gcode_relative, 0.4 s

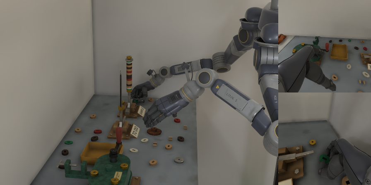R 635 -431 5, 28 41 -87, 83 -56 0, 13, tips 18 27 107, 18 65 109, 6 44 66, -10 41 59, -21 40 53. L 453 248 220, 25 -43 -87, -87 -50 0, 96, tips 15 12 123, 21 -106 124, 4 -106 125, -13 -107 122, -28 -104 102. Base. Camera 369 1529 782, 12 -93 -34, -99 -13 1

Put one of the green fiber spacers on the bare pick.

T1 G91 G1 X-10.4 Y19.7 Z43.3 A0.0 B0.0 C0.4 S0.0
